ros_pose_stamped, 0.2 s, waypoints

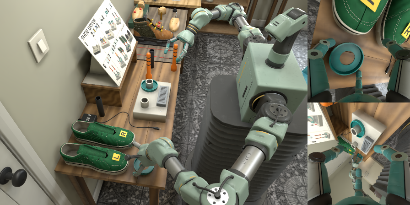R 415 -246 218, 46 58 -67, -89 29 -36, 84, tips 0 -50 147, 43 24 146, -44 25 147. L 501 265 32, 40 -30 -87, 70 -52 49, 124, tips 0 70 147, 61 -34 146, -61 -35 146. Base. Camera 369 772 951, 10 -67 -73, -99 -15 1
right_pose: {position: {x: 0.4146, y: -0.2456, z: 0.2175}, orientation: {x: -0.589, y: 0.699, z: 0.080, w: 0.398}}
right_gripper: {position: 0.0840}
right_thumb: {thumb_x: 0.0000, thumb_y: -0.0499, thumb_z: 0.1467}
right_index: {index_x: 0.0434, index_y: 0.0243, index_z: 0.1462}
right_middle: {middle_x: -0.0437, middle_y: 0.0250, middle_z: 0.1466}
left_pose: {position: {x: 0.5005, y: 0.2647, z: 0.0320}, orientation: {x: 0.864, y: 0.434, z: 0.115, w: 0.229}}
left_gripper: {position: 0.1237}
left_thumb: {thumb_x: 0.0000, thumb_y: 0.0699, thumb_z: 0.1468}
left_index: {index_x: 0.0605, index_y: -0.0345, index_z: 0.1464}
left_middle: {middle_x: -0.0608, middle_y: -0.0348, middle_z: 0.1462}
base: {forward: 0.0000, left: 0.0000, turn_left: 0.000}

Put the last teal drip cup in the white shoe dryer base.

right_pose: {position: {x: 0.4146, y: -0.2459, z: 0.2172}, orientation: {x: -0.589, y: 0.699, z: 0.081, w: 0.398}}
right_gripper: {position: 0.0557}
right_thumb: {thumb_x: 0.0000, thumb_y: -0.0370, thumb_z: 0.1458}
right_index: {index_x: 0.0311, index_y: 0.0183, index_z: 0.1453}
right_middle: {middle_x: -0.0319, middle_y: 0.0181, middle_z: 0.1457}
left_pose: {position: {x: 0.5004, y: 0.2655, z: 0.0308}, orientation: {x: 0.862, y: 0.433, z: 0.116, w: 0.235}}
left_gripper: {position: 0.1029}
left_thumb: {thumb_x: 0.0000, thumb_y: 0.0596, thumb_z: 0.1468}
left_index: {index_x: 0.0524, index_y: -0.0306, index_z: 0.1464}
left_middle: {middle_x: -0.0524, middle_y: -0.0299, middle_z: 0.1462}
base: {forward: 0.0000, left: 0.0000, turn_left: 0.001}
